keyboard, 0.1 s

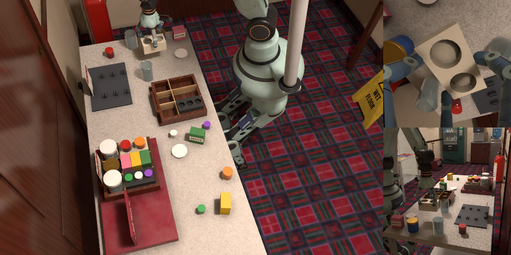R -187 1134 1252, -1 100 1, -65 0 -76, 76, tips 0 -45 146, 43 24 147, -39 21 146. Base. Camera 1260, 0 83 55, 100 0 0

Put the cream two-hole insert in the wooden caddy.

> d14 r6 s17 e1 x3
